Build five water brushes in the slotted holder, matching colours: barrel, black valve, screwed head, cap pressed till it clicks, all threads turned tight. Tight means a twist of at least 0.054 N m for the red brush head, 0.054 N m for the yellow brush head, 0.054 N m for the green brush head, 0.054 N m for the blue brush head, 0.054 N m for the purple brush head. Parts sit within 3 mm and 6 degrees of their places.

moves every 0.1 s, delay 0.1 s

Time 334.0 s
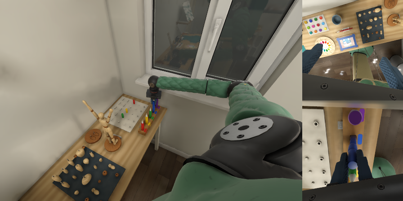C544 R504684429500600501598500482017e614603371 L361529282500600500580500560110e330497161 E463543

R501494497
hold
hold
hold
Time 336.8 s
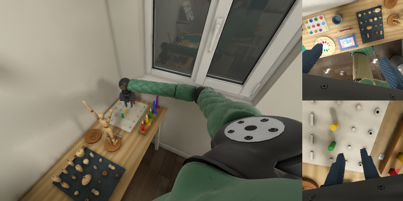C544 R451689421500600499600500503031e568623379 L362529281500600500580500560110e330497160 E463543

R470532495501496500500e461514497
R480522497
R489514497
R496505499
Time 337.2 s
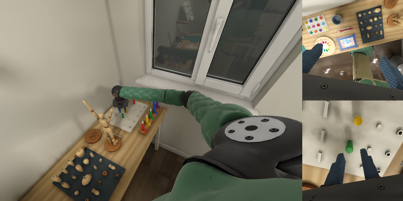C544 R439701419501600500600499508031e558627378 L362529280500600500580500560110e331497160 E463543

R500501499500499501500
hold
hold
hold
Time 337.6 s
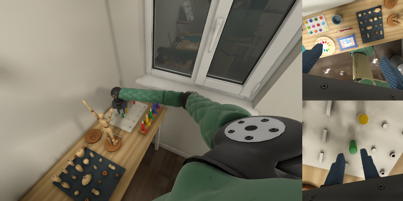C544 R438702419500600500600500509031e558628378 L362529280500600500580500560110e330497160 E463543

hold
R502499501
hold
hold
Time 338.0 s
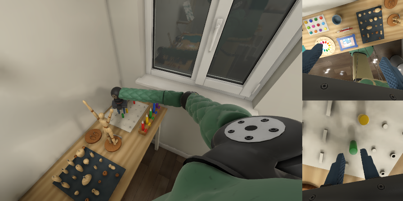C544 R439702419500600500600500509031e558628378 L362529281500600500580500560110e331497160 E463543

hold
R502503501
R502509501
R502517501
R502521501
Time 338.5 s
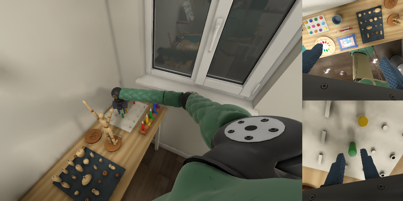C544 R439705419500600500600500509031e557629377 L362529281500600500580500560110e331497160 E463543

R502519501
R502513500
R502506500
R502503499
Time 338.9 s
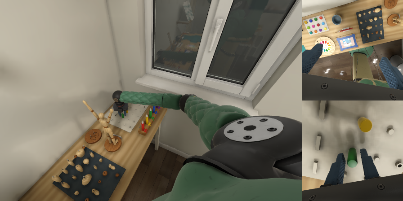C544 R439712420500600500600500509031e556631376 L362529281500600500580500560110e331497160 E463543

hold
hold
R501498500500501500470
hold
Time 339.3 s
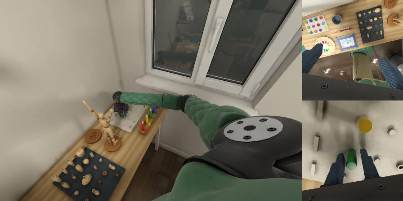C544 R439713420500600500600500509031e556632376 L362529280500600500580500560110e331497160 E463543

R501499500500500500500
hold
hold
hold
